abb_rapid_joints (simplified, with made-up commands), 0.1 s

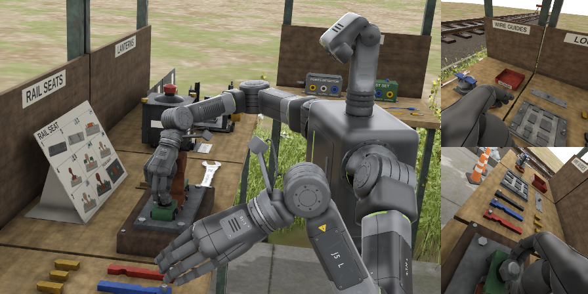R joints 85 73 -90 109 105 -52 -33, 426 -268 132, 0 -1 -100, 47 88 -1, 24, tips 11 27 124, 24 67 125, 7 64 125, -10 42 56, -22 41 51. L joints 22 53 30 119 68 -97 57, 418 403 320, 32 -56 -77, -87 -50 0, 96, tips 15 12 123, 21 -106 124, 4 -106 125, -13 -107 122, -28 -104 102. Torso joints 296. Base. Camera 521 1282 794, -15 -94 -31, -99 13 6
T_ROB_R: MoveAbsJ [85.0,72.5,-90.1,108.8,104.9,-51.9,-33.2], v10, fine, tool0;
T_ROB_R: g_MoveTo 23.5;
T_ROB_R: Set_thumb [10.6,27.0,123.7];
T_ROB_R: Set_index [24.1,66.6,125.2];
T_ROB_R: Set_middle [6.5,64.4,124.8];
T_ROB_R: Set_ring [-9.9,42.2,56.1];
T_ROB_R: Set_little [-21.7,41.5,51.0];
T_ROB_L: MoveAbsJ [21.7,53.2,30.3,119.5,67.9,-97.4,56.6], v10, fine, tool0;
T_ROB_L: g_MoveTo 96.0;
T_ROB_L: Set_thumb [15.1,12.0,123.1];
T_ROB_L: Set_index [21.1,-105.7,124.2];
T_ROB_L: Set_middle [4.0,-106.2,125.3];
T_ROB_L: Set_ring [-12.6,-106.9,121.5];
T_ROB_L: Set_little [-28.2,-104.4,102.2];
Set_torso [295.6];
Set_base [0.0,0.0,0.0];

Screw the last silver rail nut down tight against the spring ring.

T_ROB_R: MoveAbsJ [85.6,75.5,-91.7,117.1,85.0,-46.5,-0.3], v400, fine, tool0;
T_ROB_R: g_MoveTo 8.3;
T_ROB_R: Set_thumb [18.6,45.0,118.7];
T_ROB_R: Set_index [22.1,56.5,122.4];
T_ROB_R: Set_middle [5.5,56.4,121.8];
T_ROB_R: Set_ring [-9.9,43.2,55.1];
T_ROB_R: Set_little [-21.3,41.5,50.9];
Set_base [-0.1,0.0,0.0];
